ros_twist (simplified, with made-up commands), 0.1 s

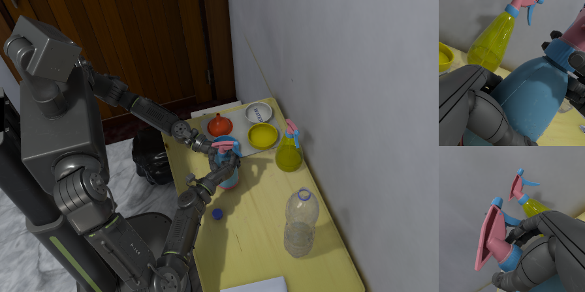R 451 -3 869, 25 97 1, 97 -25 3, 39, tips 13 13 105, 20 64 106, 5 65 105, -8 33 55, -18 33 50. L 454 -7 779, 6 -97 -25, -100 -6 0, 71, tips 13 4 104, 17 -82 106, 3 -78 105, -10 -80 102, -23 -78 91. Base. Camera 316 -849 2083, 9 58 -81, 96 -26 -8

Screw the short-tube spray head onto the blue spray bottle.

right_twist: {linear: {x: 0.003, y: 0.011, z: -0.008}, angular: {x: 0.07, y: -0.02, z: 1.12}}
right_gripper: {position: 0.040}
right_thumb: {thumb_x: 0.000, thumb_y: 0.000, thumb_z: 0.000}
right_index: {index_x: 0.000, index_y: 0.000, index_z: 0.000}
right_middle: {middle_x: 0.000, middle_y: 0.000, middle_z: 0.000}
right_ring: {ring_x: 0.000, ring_y: 0.000, ring_z: 0.000}
right_little: {little_x: 0.000, little_y: 0.000, little_z: 0.000}
left_twist: {linear: {x: 0.000, y: -0.007, z: 0.009}, angular: {x: -0.04, y: -0.02, z: -0.56}}
left_gripper: {position: 0.056}
left_thumb: {thumb_x: 0.000, thumb_y: 0.000, thumb_z: 0.000}
left_index: {index_x: 0.000, index_y: 0.000, index_z: 0.000}
left_middle: {middle_x: 0.000, middle_y: 0.000, middle_z: 0.000}
left_ring: {ring_x: 0.000, ring_y: 0.000, ring_z: 0.000}
left_little: {little_x: 0.000, little_y: 0.000, little_z: 0.000}
cmd_vel: {linear: {x: 0.000, y: 0.000}, angular: {z: 0.00}}
